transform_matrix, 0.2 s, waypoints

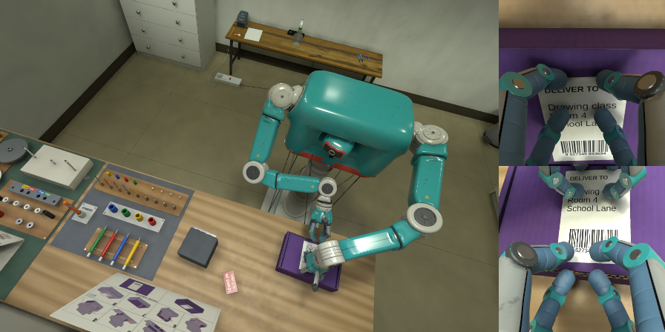R 418 43 104, 73 18 -66, -38 -69 -61, 22, tips 0 -18 123, 18 0 123, 0 17 123, -18 0 123. L 528 45 86, 1 0 -100, 72 -70 1, 36, tips 0 25 123, 25 0 123, 0 -25 123, -24 0 123. Base. Camera 793 -191 1077, -51 -11 -85, -34 94 8
right matrix: 0.565 -0.383 0.731 0.418 -0.699 -0.693 0.177 0.043 0.438 -0.611 -0.659 0.104; gripper: 0.022; thumb: 0.000 -0.018 0.123; index: 0.018 0.000 0.123; middle: 0.000 0.017 0.123; ring: -0.018 0.000 0.123
left matrix: 0.695 0.719 0.015 0.528 0.719 -0.695 -0.002 0.045 0.009 0.012 -1.000 0.086; gripper: 0.036; thumb: 0.000 0.025 0.123; index: 0.025 0.000 0.123; middle: 0.000 -0.025 0.123; ring: -0.024 0.000 0.123
base: 0.000 0.000 0.000

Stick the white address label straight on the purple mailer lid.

right matrix: 0.566 -0.384 0.730 0.420 -0.699 -0.693 0.177 0.043 0.438 -0.610 -0.660 0.102; thumb: 0.000 -0.019 0.123
left matrix: 0.696 0.718 -0.001 0.528 0.718 -0.696 0.002 0.048 0.001 -0.002 -1.000 0.075; gripper: 0.039; thumb: 0.000 0.028 0.124; index: 0.033 0.000 0.125; ring: -0.025 0.000 0.123
